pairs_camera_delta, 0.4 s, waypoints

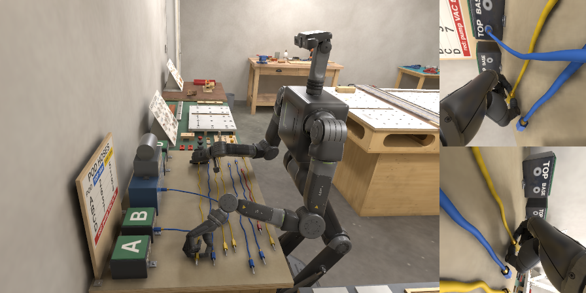R -117 94 1602, -8 34 94, -100 -1 -8, 2, tips 18 34 105, 19 59 106, 6 43 71, -10 40 63, -21 39 57. L -80 392 985, -2 95 -31, 100 3 3, 2, tips 18 -35 105, 19 -59 107, 6 -44 71, -10 -40 63, -21 -39 57. Base. Camera 784, 5 -90 -43

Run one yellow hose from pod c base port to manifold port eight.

R: position x=-1 y=-13 z=-6 grip=-2 thumb thumb_x=+0 thumb_y=+11 thumb_z=-5 index index_x=+2 index_y=-12 index_z=-6 middle middle_x=+0 middle_y=+0 middle_z=-5 ring ring_x=+0 ring_y=+0 ring_z=-5 little little_x=+1 little_y=+1 little_z=-3 | L: position x=+1 y=-13 z=-6 rotation rx=-0.5 ry=-0.2 rz=-0.3 grip=-2 thumb thumb_x=+0 thumb_y=-9 thumb_z=-3 index index_x=+2 index_y=+10 index_z=-4 middle middle_x=+0 middle_y=+0 middle_z=-4 ring ring_x=+0 ring_y=+0 ring_z=-4 little little_x=+0 little_y=-1 little_z=-3 | base forward=+0 left=+0 turn_left=+0.0
